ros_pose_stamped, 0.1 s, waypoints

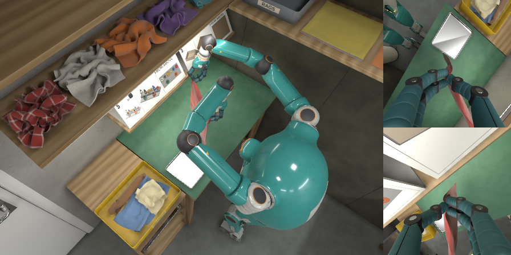R 605 -154 327, 15 22 -96, -54 -80 -26, 0, tips 0 -6 143, 12 5 145, -12 6 145. L 394 -15 327, 10 15 -98, 85 50 16, 0, tips 0 5 145, 12 -7 145, -12 -5 147. Base. Camera 41 611 1422, 31 -41 -86, -78 -62 1
right_pose: {position: {x: 0.6047, y: -0.1541, z: 0.3270}, orientation: {x: -0.947, y: 0.293, z: -0.040, w: 0.127}}
right_gripper: {position: 0.0000}
right_thumb: {thumb_x: 0.0000, thumb_y: -0.0056, thumb_z: 0.1430}
right_index: {index_x: 0.0115, index_y: 0.0053, index_z: 0.1449}
right_middle: {middle_x: -0.0115, middle_y: 0.0058, middle_z: 0.1452}
left_pose: {position: {x: 0.3944, y: -0.0148, z: 0.3267}, orientation: {x: 0.492, y: 0.866, z: 0.089, w: 0.008}}
left_gripper: {position: 0.0000}
left_thumb: {thumb_x: 0.0000, thumb_y: 0.0052, thumb_z: 0.1448}
left_index: {index_x: 0.0115, index_y: -0.0067, index_z: 0.1451}
left_middle: {middle_x: -0.0115, middle_y: -0.0051, middle_z: 0.1472}
base: {forward: 0.0000, left: 0.0000, turn_left: 0.000}

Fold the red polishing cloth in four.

right_pose: {position: {x: 0.6047, y: -0.1541, z: 0.3170}, orientation: {x: -0.947, y: 0.293, z: -0.040, w: 0.127}}
right_gripper: {position: 0.0008}
right_thumb: {thumb_x: 0.0000, thumb_y: 0.0054, thumb_z: 0.1370}
right_index: {index_x: 0.0115, index_y: -0.0028, index_z: 0.1411}
right_middle: {middle_x: -0.0115, middle_y: -0.0041, middle_z: 0.1410}
left_pose: {position: {x: 0.3944, y: -0.0148, z: 0.3067}, orientation: {x: 0.482, y: 0.872, z: 0.085, w: 0.008}}
left_thumb: {thumb_x: 0.0000, thumb_y: -0.0108, thumb_z: 0.1359}
left_index: {index_x: 0.0115, index_y: 0.0024, index_z: 0.1412}
left_middle: {middle_x: -0.0115, middle_y: 0.0100, middle_z: 0.1396}
base: {forward: -0.0001, left: 0.0008, turn_left: 0.000}
